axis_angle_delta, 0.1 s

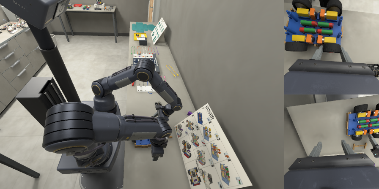R 363 -187 191, 0 0 -100, 2 100 0, 66. L 407 77 54, -53 0 -85, -1 100 0, 56. Base. Camera 263 -437 853, 7 70 -71, 100 -5 4

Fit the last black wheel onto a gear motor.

right position: -0.1 0.0 0.1; rotation: -0.98 -0.16 0.12 0.1
left position: 0.1 -0.1 -0.2; rotation: 0.02 0.95 -0.32 2.2; gripper: 4.7
base: -0.1 0.0 0.0
